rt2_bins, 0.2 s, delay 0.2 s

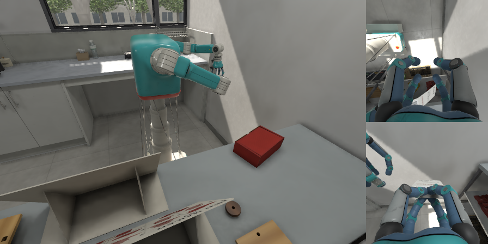R 470 13 174, 94 5 -34, -21 -71 -68, 1, tips 0 -7 117, 8 0 119, 0 7 118, -7 0 118. L 521 148 168, 7 -6 -100, 71 71 1, 40, tips 0 27 123, 27 0 123, 0 -26 123, -26 0 123. Base. Camera -112 -1053 630, 22 79 -57, 96 -27 0

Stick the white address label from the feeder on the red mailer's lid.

0 128 128 128 128 128 128 255 128 128 128 128 128 128 128 128 128 128 128 128 128 128 128 128 128 128 174 128 128 128 128 128 128 128 128 128 128 128 128 143 131 106
